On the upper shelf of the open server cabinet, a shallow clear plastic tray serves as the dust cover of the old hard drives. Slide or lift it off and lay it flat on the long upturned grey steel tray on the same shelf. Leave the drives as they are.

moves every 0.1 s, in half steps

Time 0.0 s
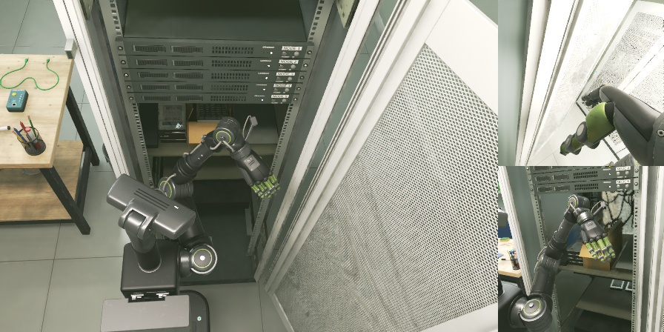C557 R542767407532594508559488420084t516498613i525600610m507602614r489602610l471598591e470792409

R497498499t502498500i500499500m500499500
Rt501494498i500489503m500489501
Ri501490503m500483502
Ri503492502m501485501
Ri502484501m500483499
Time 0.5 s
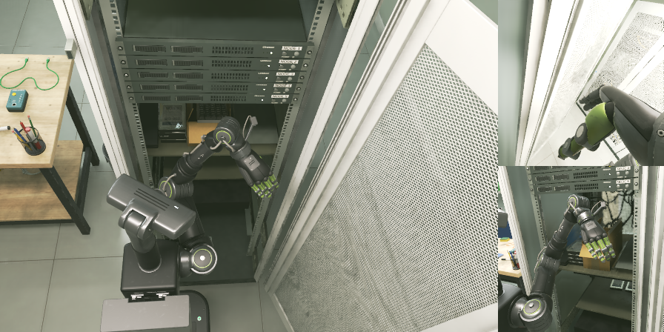C557 R542767407532595508559488420080t517493612i526590612m507587616r489602610l471598591e470792409

Ri501484501m500484498
Ri499484500m500484497
Ri498484498m499484495
Ri498484497m499485494
Ri498485496m499486494
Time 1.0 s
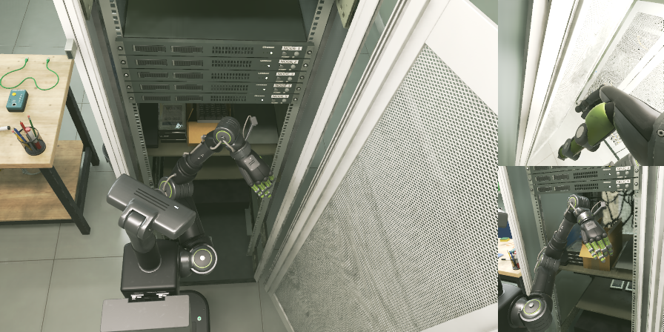C557 R542767407532595508559488420053t517492611i525563611m506560609r489602610l471598591e470792409

Ri498485494m500488495
Ri498486493m500489495
Ri498489494m499492496
Rm499495498
hold
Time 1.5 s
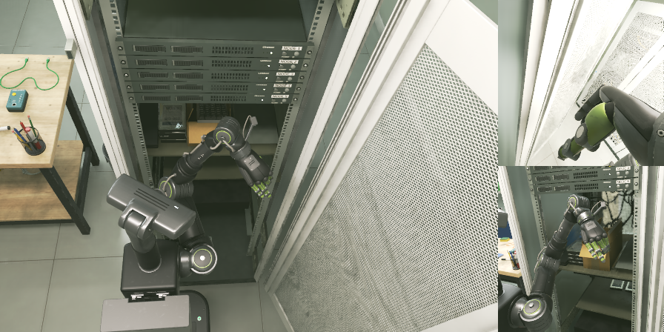C557 R542767407532595508559488420037t517492611i523544603m505547604r489602610l471598591e470792409

hold
R495498496
hold
hold
hold
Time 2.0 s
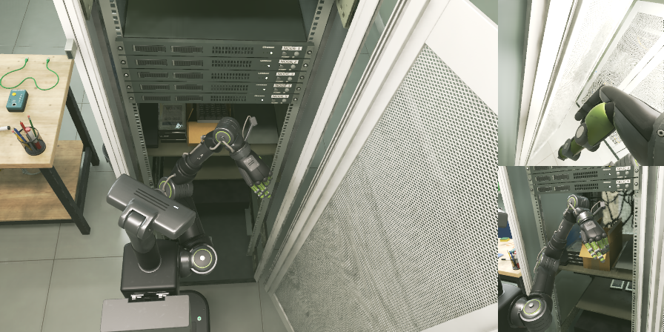C557 R541767407532594508559488420037t517492611i523544603m505547604r489602610l471598591e470792409

R514512506496502493500
R531524516492504484500
R537528540487504475500
R529522564482502471500
R513506586481498467500e515550515
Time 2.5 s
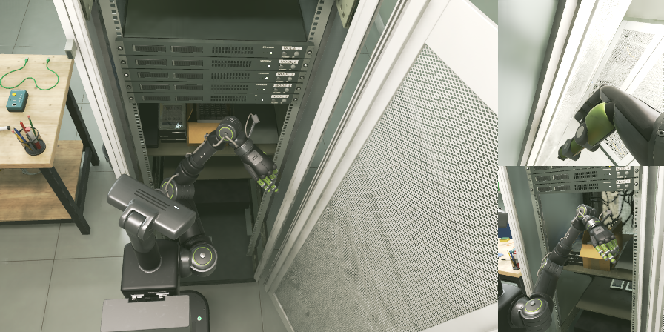C557 R549772416548588498553469421037t517492611i523544603m505547604r489602610l471598591e470801411

R497488598481492467500
R487474604482488466500
R478464600482484466500
R472458594485482467500
R470454590488480468500
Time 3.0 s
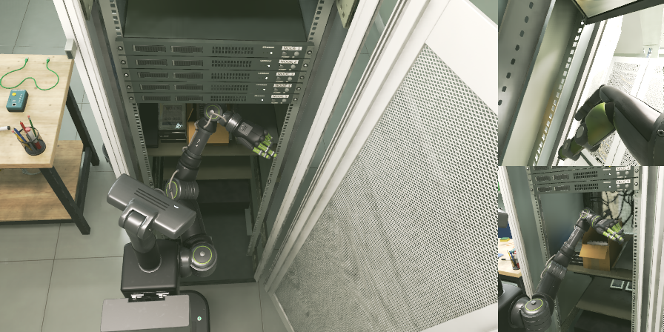C557 R546764442572569493549443434037t517492611i523544603m505547604r489602610l471598591e474805413

R473452586488478468500
R475452585488476468500e501476497
R480452583489476470500e501470493
R483454579490474472500e507472496
R493456576490472472500e513478500
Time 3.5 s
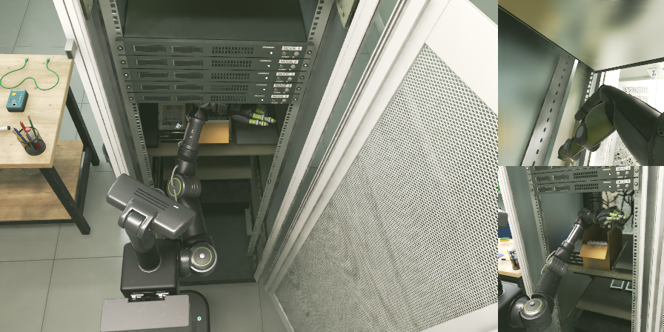C557 R541753465588548503543424451037t517492611i523544603m505547604r489602610l471598591e476799413

R501458574488470472500e515480503
R508462575487468475500e521486505
R512466575486468478500e528490506
R517470572485466481500e529496508
R521476570486466482500e527498504
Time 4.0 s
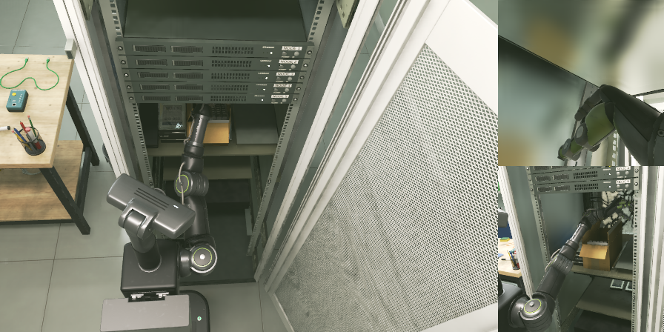C557 R545744485592532523537411473037t517492611i523544603m505547604r489602610l471598591e482795414

R522482568485464485500
R520486564486464487500
R517490559485464488500
R515494555482464487500
R512498553482466487500
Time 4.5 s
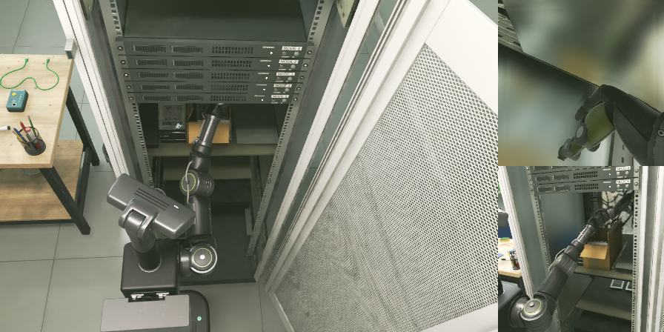C557 R549742502584527546532405497037t517492611i523544603m505547604r489602610l471598591e487795415

R507502548483466489500
R498504544480468488500
R488504538478468489500
R473504535476470488500
R461506534474472489500
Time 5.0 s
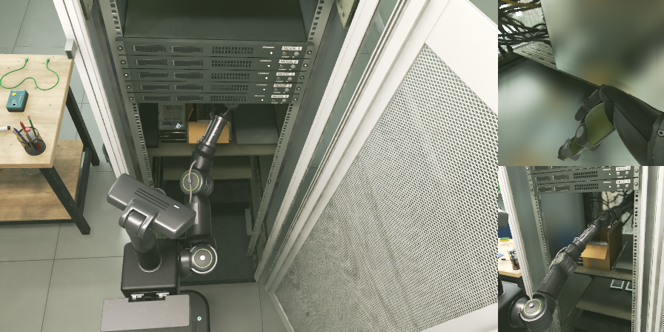C557 R546745515572530562520405523037t517492611i523544603m505547604r489602610l471598591e487793414

R447506532471474488500
R433506528471474488500
R421504521472474490500
R412504517473472492500
R405504512472470494500
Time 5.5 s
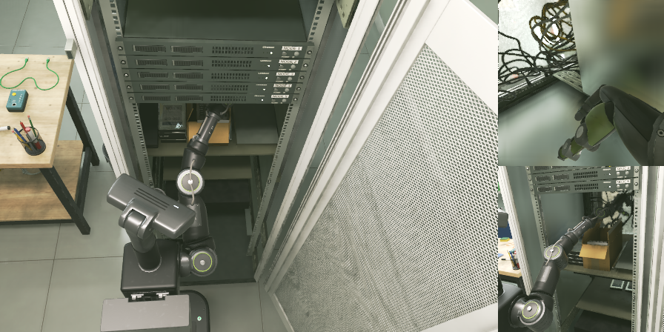C557 R528747522560540569503413548037t517492611i523544603m505547604r489602610l471598591e482783409

R401506505472468494500
R400506498476468497500
R399504492478466498500
R400504485482464500500
R401506480485460501500
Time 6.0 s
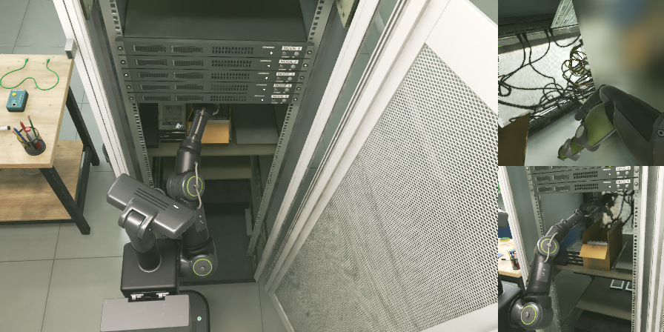C557 R502749521539553575485423562037t517492611i523544603m505547604r489602610l471598591e480769399

R402508472488460504500
R403510465492460506500e528452449
R401514457493460508500
R401520453496460509500
R404526446498462510500
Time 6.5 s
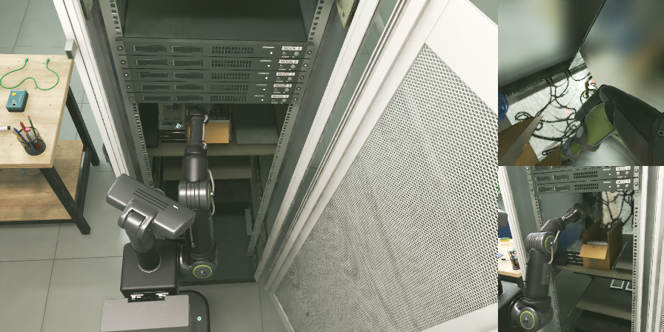C557 R476752511509558581468425557037t517492611i523544603m505547604r489602610l471598591e488757385

R411536438499464512500
R422550433499468512500
R435562428500472513500
R452574426500478513500
R465582424500484513500
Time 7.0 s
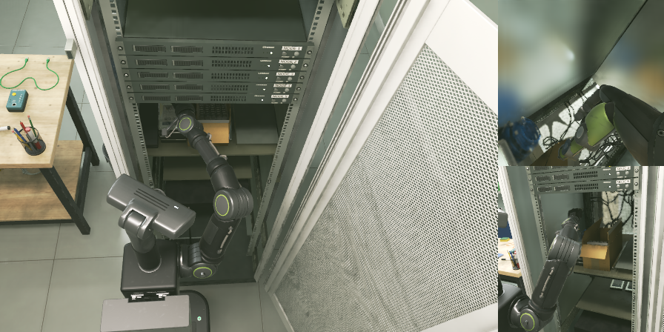C557 R459766494484556581463420548037t517492611i523544603m505547604r489602610l471598591e516758380

R476592424501492511500
R484596427499498507500
R490598433497502504500e560546507
R495594439494506501500e556554516
R503586453493510499500e544552520
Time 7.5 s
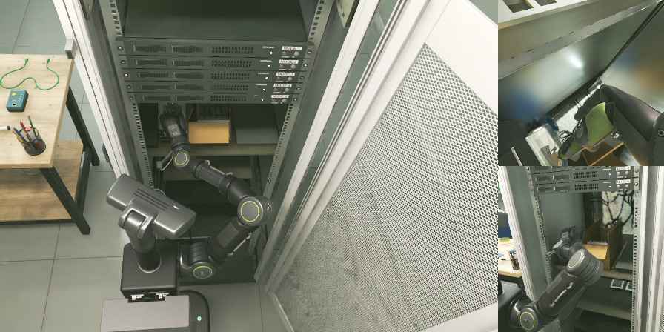C557 R456788476482555582466419548037t517492611i523544603m505547604r489602610l471598591e534769380

R505572466492510497500e524534515
R503552480493508495500e508514507
R500532487494506497500
R501516493
R501506497497502499500
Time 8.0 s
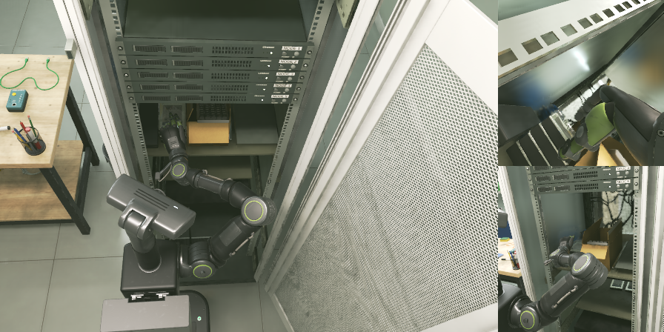C557 R457797472488559580467421553037t517492611i523544603m505547604r489602610l471598591e537773382

hold
hold
R493506531495502498500
R490512559487502496500
R489524574484504495500
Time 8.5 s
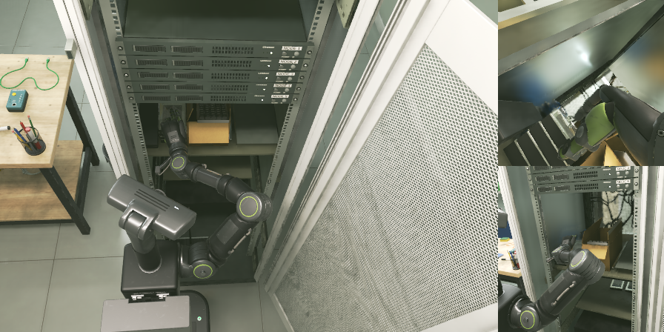C557 R456799480490564576467426558037t517492611i523544603m505547604r489602610l471598591e533771385

R491534565486504494500
R495536543492502497500
R497528520496500500500
R499518503
R500506491502500499500
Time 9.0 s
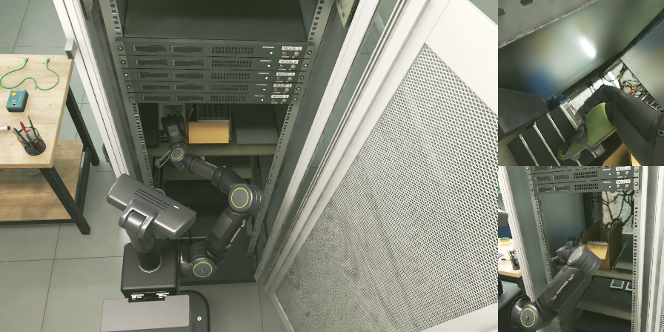C557 R456806487492568573466429562038t517492611i523545603m505547604r489602610l471598591e527771391

R500506482510498502500i500499500
R499504473518496504500i500497499
R502502470522496507500
R502502470522496507500e534534500
R500502478513496504500e523526501
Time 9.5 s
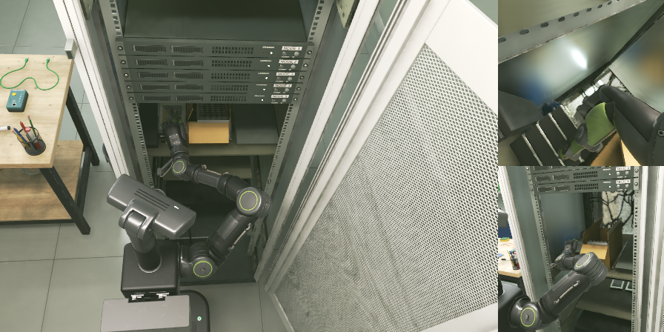C557 R456806481487555582468419550038t517492611i523545604m505546604r489602610l471598591e533777391

Ri500498499
hold
Ri500499500
hold
Ri500498499
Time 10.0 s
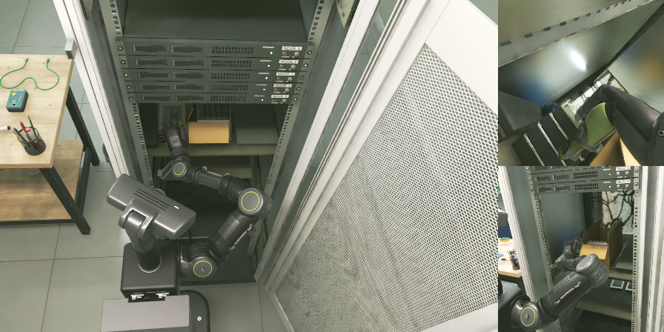C557 R456806481487555583468419549037t517492611i523544604m505546604r489602610l471598591e534778391

Rt499506502
Rt498511502i500498499
Rt497515503
Rt495514502
Rt496514501
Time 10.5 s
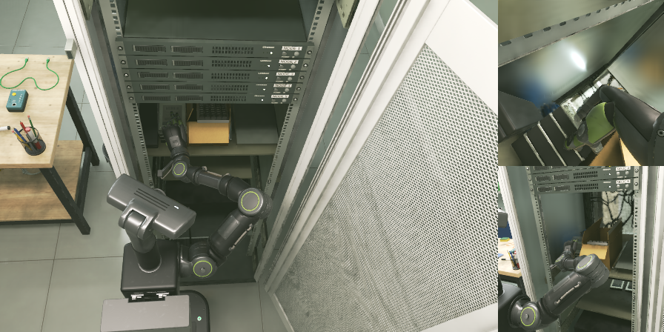C557 R456806481487555583468419549021t513507614i523543603m505546604r489602610l471598591e534778391

Rt498514501
Rt501515500
Rt502514499
Rt503515499
Rt503515498i500498499
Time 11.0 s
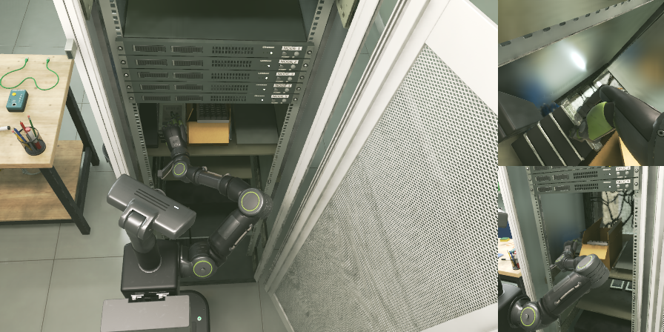C557 R456806481487555583468419549006t513523615i523545605m505546604r489602610l471598591e534778391

Rt503515497
Rt503515497
R497498499t502515496
R497486499t502515496i500497498e500488500
R497470499t502515496e500470500
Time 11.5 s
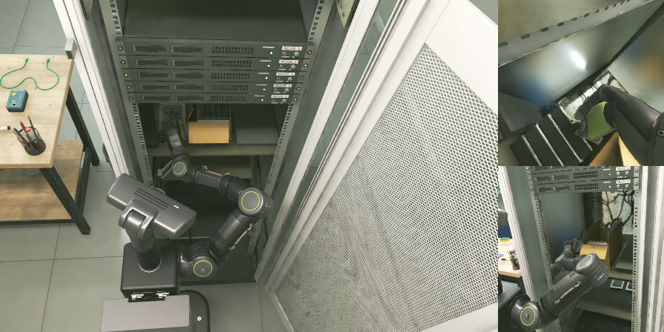C557 R456804481487555583468419549001t513530613i523547606m505547604r489602610l471598591e534777391

R497454499t503513497e500456500
R497446499t505512497e499452498
R499446498t506511497m500497497e501452497
R498456496m500496497e500456500
R498472496m500495496e500468504
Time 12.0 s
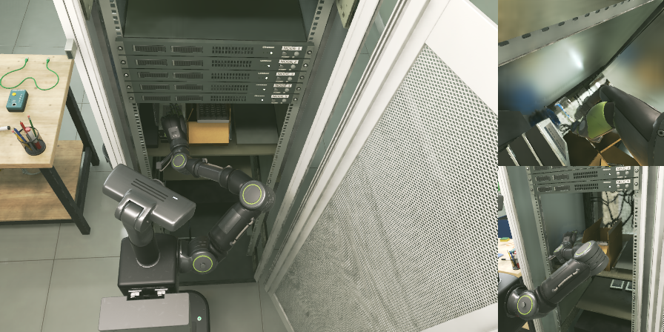C557 R456792481487555583468419549000t516532613i523548606m505547604r489602610l471598591e534766390

Rt503510498m500496497
R497498499t501510498
hold
hold
hold
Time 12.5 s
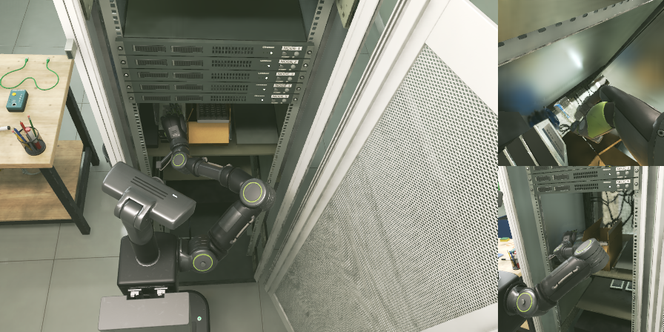C557 R456792481487555583468419549000t516531614i523547606m505547603r489602610l471598591e535764391

R494474497502498499500
R493448495
R497424495504500498500
R505410497504500500500
R524404503504504500500
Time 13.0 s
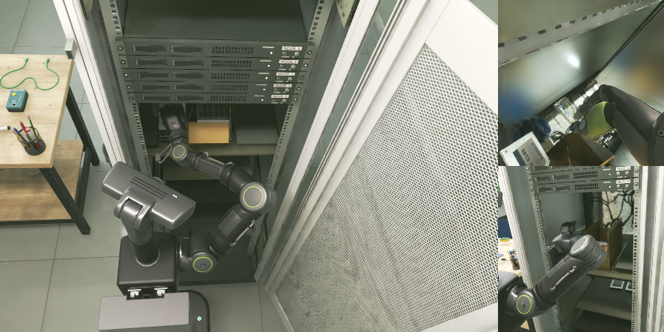C557 R457776481486553584467418547000t515531614i523547606m505547603r489602610l471598591e534759386

R546406510504506503500e521496467
R570426513502508504500e540528477
R591446518502510504500e549546481
R602470523502510504500e549556481
R607482523500510504500e545560483
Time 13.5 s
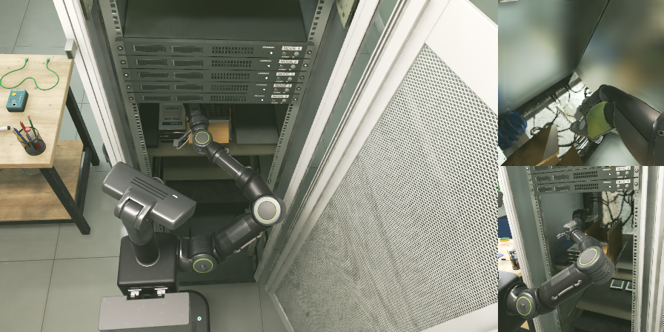C557 R478761485491551585473416548000t515531614i523547606m505547603r489602610l471598591e543765379

R605494519500508504500e542560480
R606496517502508504500e538560478
R607502514502508504500e532560479
R608504513502510504500
R607508510505508504500
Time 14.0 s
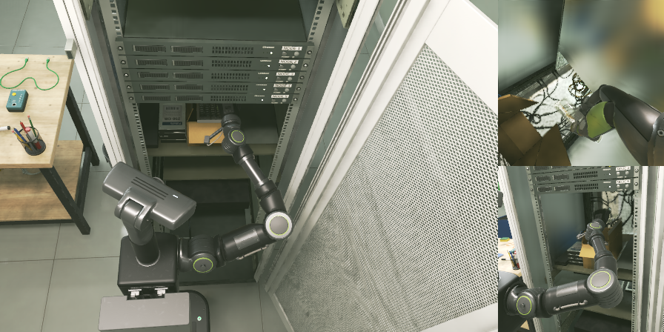C557 R506762489496550586480415548000t515531614i523547606m505547603r489602610l471598591e552780374

R605514506505508504500
R604526500505510504500
R599538495505510504500
R580562490501508502500
R559582483500508500500
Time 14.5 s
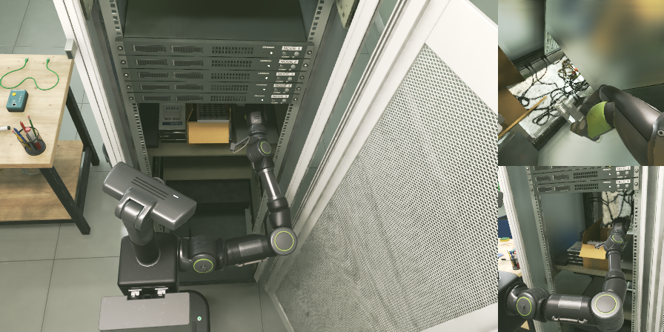C557 R531772489501548588486413547000t515531614i523547606m505547603r489602610l471598591e557795367

R535598480496506497500e504566464
R517604477494504497500
R507604478492502497500
R502604478495500498500
R501600481495498498500
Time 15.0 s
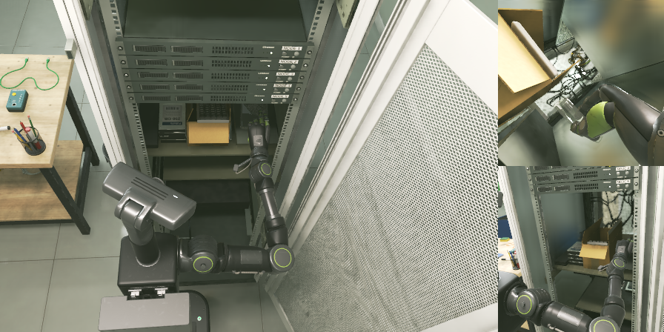C557 R536800483504551586486415551000t515531614i523547606m505547603r489602610l471598591e556811358

R505588484
R504574487498498501500
R503560489
R502548495500496500500
R501540497
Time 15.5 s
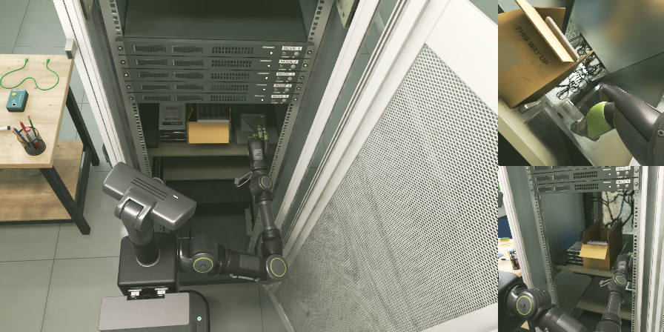C557 R537816480502552585484416552000t515531614i523547606m505547603r489602610l471598591e552822353

R500532500
R498524501
R498516501
R497512499
hold
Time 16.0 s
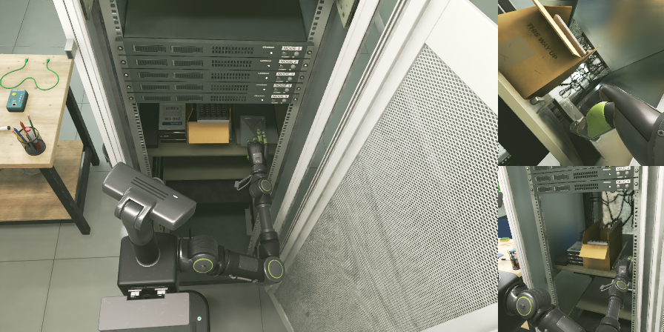C557 R537821480501552585484416551000t516531614i523548606m505547603r489602610l471598591e550827352

R498502501
hold
hold
Rt500501499i501513506m501520510r500482503l500489505
Rt500495500i503531508m502532512r500474502l501479508
Rt500487499i503539505m502536509r500484500l501487505
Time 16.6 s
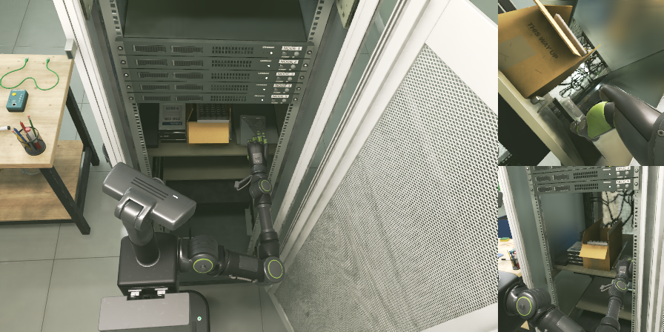C557 R537822480501552585485416552015t516531613i524561612m506563612r489586613l471588596e550827352

R497498499t500488500i502526501m501519502r500496499
Rt500493500i500507500m500506500r500501499l501499500
Ri499499500
R500498496i499498500
R506494481500504500500
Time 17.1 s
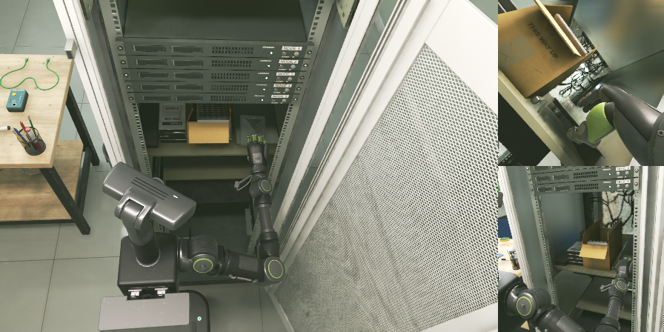C557 R537822480502552585484416552045t516520613i525581614m507581615r489581611l473579598e550827352

R512486467500506500500i500499500
R515470472500508500500
R516458487500506500500e509480491
R507466514500504500500
R500484534
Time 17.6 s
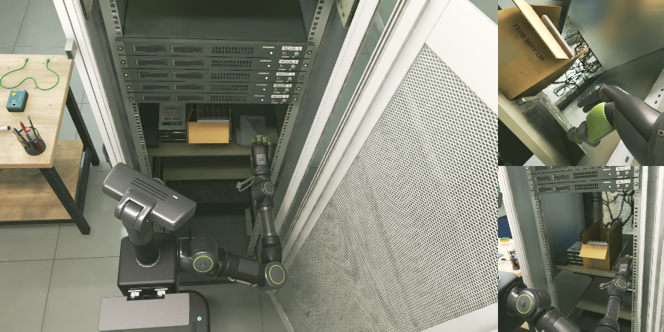C557 R541815476506552585487416553045t516520613i525580614m507581615r489581611l473579598e551824348

R496494547
R494498548
R493498538
R494498523
R497498511
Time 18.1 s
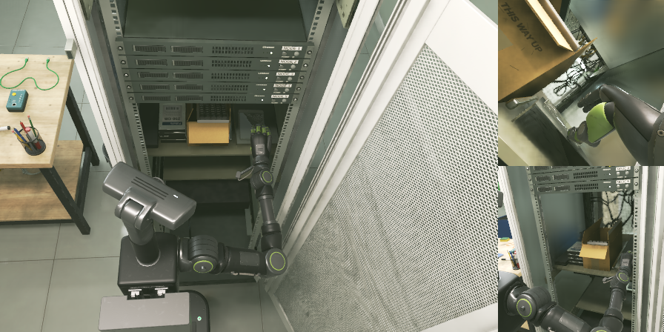C557 R540815487506552585487416553045t516520613i525580614m507581615r489581611l473579598e552823359

hold
hold
hold
R497486486t500494500i500506500m500506500r500506500l499506498
R494472471t500488500i500511499m500511500r500510500l500508498
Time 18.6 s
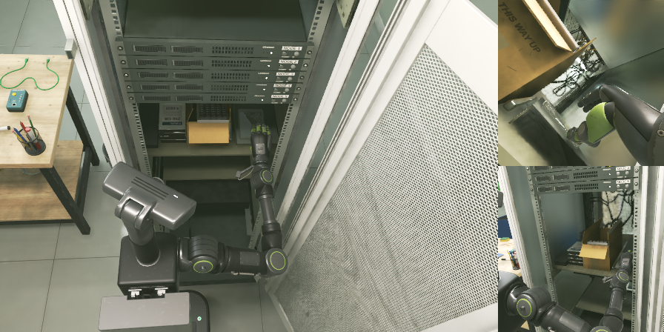C557 R540813486506552585487416553050t516517613i525583614m507584615r489584611l472581598e552823358

R490464455t500484500i500515497m500516499r500516500l499512496
R486464447t500483500i500515497m500516500r500516498l499513495
R483460437r500510498
R483458432l499507497
R483460432r500501500l499504498e493490440
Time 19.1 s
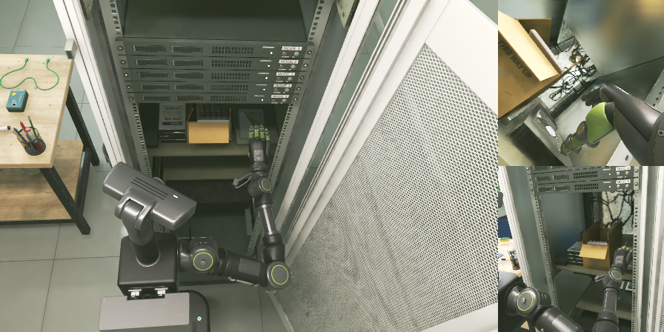C557 R537804471506552585487416553084t516498614i525600610m507602615r489602610l471595592e553818346

R485466440r500501500
R488472455l500502499
R490480469m499500499
R493490483
hold
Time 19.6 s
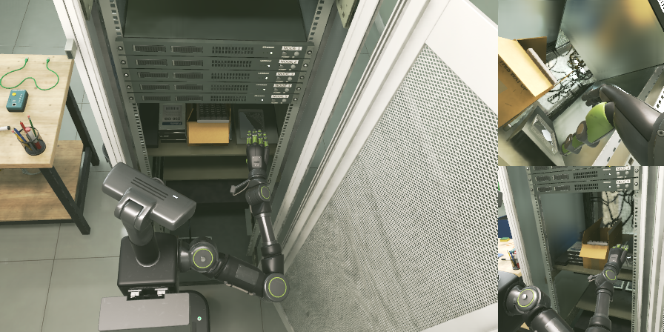C557 R535798461506552585487416553084t516498613i525600610m506602614r489602610l471597591e552816336

hold
hold
hold
hold
R498498501
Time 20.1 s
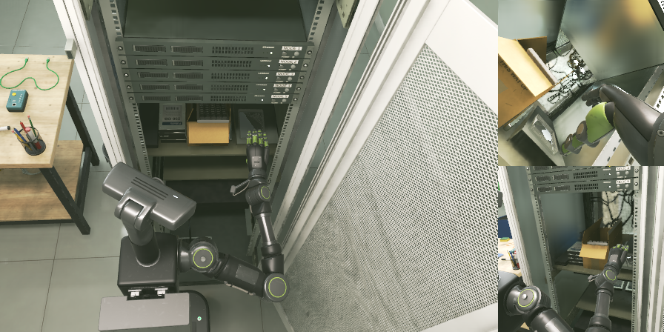C557 R535798461506552585487416553084t516498614i525600610m506602614r489602610l471597591e552816336

hold
hold
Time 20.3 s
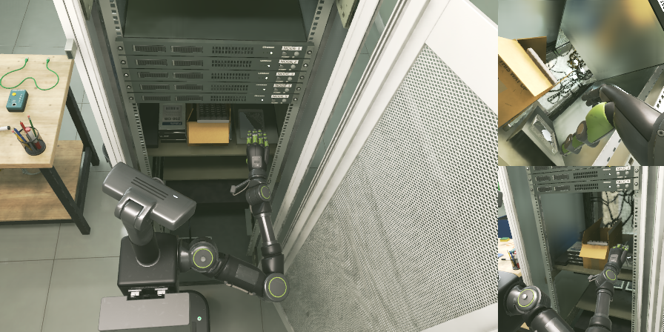C557 R535798462506552585487416553084t516498614i525600610m506602614r489602610l471598591e552816336

hold
hold
hold
hold
hold
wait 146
done
